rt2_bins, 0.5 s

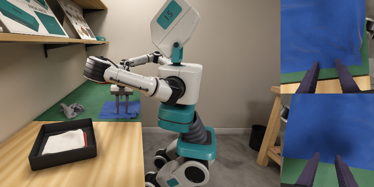R 465 -133 43, -1 6 -100, 90 43 2, 39. L 359 102 43, 4 -5 -100, -91 -42 -1, 41. Base. Camera -69 876 443, 35 -88 -31, -92 -38 2

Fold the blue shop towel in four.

0 140 133 118 125 131 128 171 136 132 118 129 132 128 174 128 128 128
